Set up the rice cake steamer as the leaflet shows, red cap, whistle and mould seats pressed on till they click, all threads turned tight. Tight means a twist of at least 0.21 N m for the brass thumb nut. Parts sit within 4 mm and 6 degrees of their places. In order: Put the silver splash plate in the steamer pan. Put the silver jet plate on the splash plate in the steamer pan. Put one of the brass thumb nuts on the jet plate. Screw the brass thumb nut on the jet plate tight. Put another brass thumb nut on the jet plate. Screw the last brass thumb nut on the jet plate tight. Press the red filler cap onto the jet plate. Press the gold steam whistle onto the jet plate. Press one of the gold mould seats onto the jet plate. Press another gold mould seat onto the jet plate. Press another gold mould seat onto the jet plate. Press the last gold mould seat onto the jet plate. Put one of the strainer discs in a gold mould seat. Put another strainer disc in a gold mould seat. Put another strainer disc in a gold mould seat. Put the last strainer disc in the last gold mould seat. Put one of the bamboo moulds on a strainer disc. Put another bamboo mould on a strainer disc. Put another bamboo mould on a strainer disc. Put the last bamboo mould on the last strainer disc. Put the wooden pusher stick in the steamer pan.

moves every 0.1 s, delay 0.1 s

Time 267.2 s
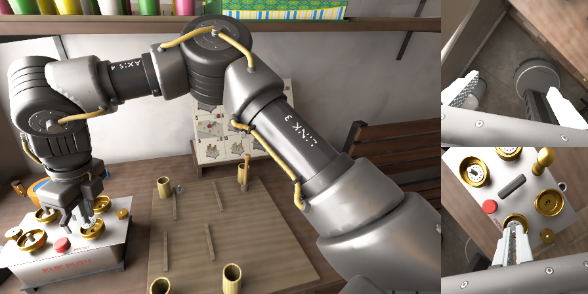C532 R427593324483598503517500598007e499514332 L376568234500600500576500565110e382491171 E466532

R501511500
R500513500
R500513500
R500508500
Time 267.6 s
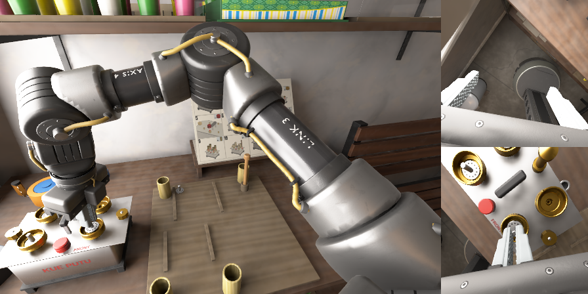C532 R427598324483598503518500598007e498517334 L376568234500600500576500565110e382491171 E466532

hold
hold
R500501500500500500512
hold
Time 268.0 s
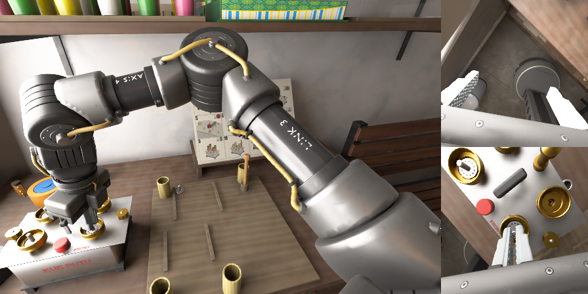C532 R427599324483598503517500598007e498517334 L376568234500600500576500565110e382491171 E466532

hold
hold
R501495500
R501488501
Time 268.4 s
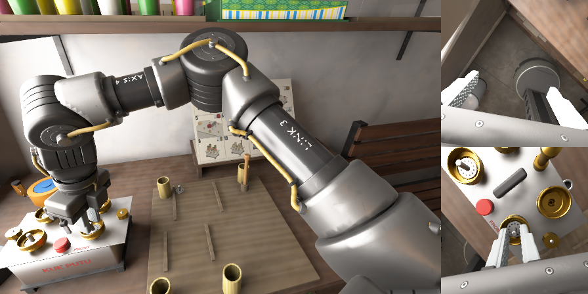C532 R427599324483598503517500598019e498517334 L376568234500600500576500565110e382491171 E466532

R503483506500500499500
R507483513500499498500
R514489524500498498507
R521500535500497497500
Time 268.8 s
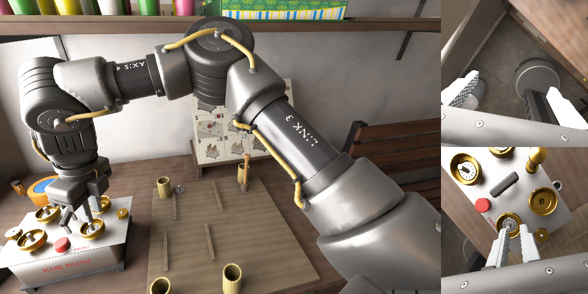C532 R430593329485599503516499599022e502514335 L376568234500600500576500565110e382491171 E466532

R525508543500497497500
R527513546500496496500
R527515546500496496500
R527516546500496496500
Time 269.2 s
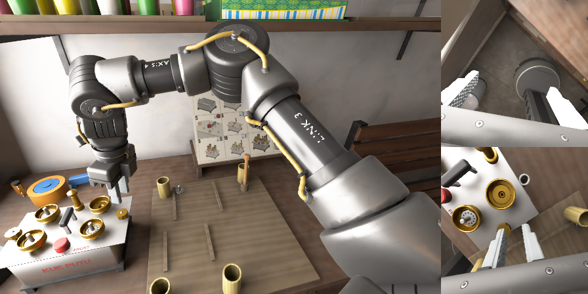C532 R441597347490599502511499599026e509516340 L376568234500600500576500565110e382491171 E466532

R527515546500496497500
R527515547500496497500
R528515546500497496500
R527515545500497496500
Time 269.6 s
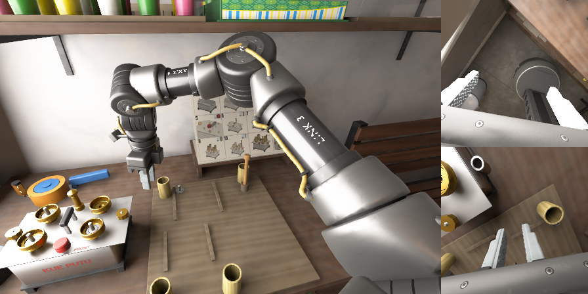C532 R451603366494600501505499600026e513520345 L376568234500600500576500565110e382491171 E466532

R526515545500497496500
R525515544500496496500
R521515537500497497500
R515513525500498498500
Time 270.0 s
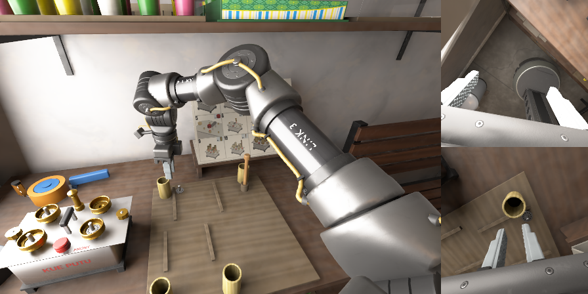C532 R461609382499600500501500600026e513524347 L376568234500600500576500565110e382491171 E466532

R508509513
R503503505
hold
hold
